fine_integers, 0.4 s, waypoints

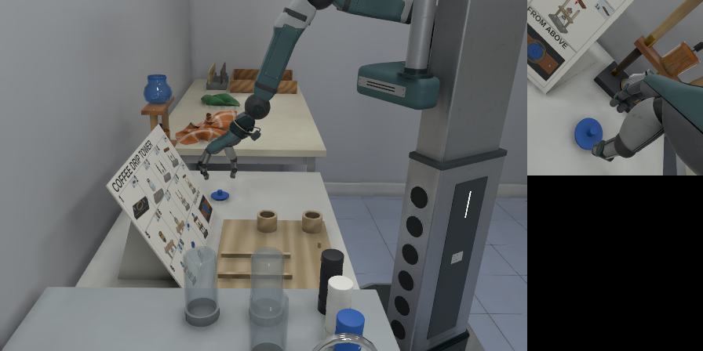R 303 554 79, 0 0 -100, 42 91 0, 63, tips 15 7 125, 24 86 126, 6 86 125. Base. Camera -892 1080 600, 81 -46 -37, -49 -87 2
30328,55360,7950,6835,30654,36,6338,1485,743,12454,2412,8560,12558,643,8601,12543,0,0,0

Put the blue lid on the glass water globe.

30328,55360,4150,6820,30672,40,3146,1485,2449,12468,2417,6583,12571,643,6666,12564,3,0,11
